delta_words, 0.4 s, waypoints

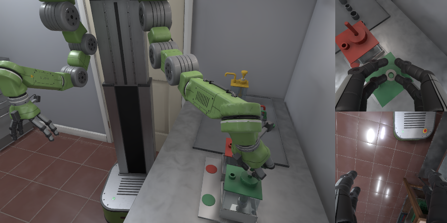R -531 482 627, 0 100 0, 100 0 -5, 126, tips 18 -74 147, 18 74 147, -18 74 147, -18 -74 147. L 253 449 423, 41 87 28, 54 2 -84, 11, tips 19 14 147, 18 -14 147, -18 -15 147, -18 15 147. Base. Camera 1454, -1 52 86, 100 1 0

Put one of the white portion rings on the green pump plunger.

R right 0 tipaway 0 L down 16 tipaway 0 open 1t500500500i500500500m500521491r500477490 B500500500
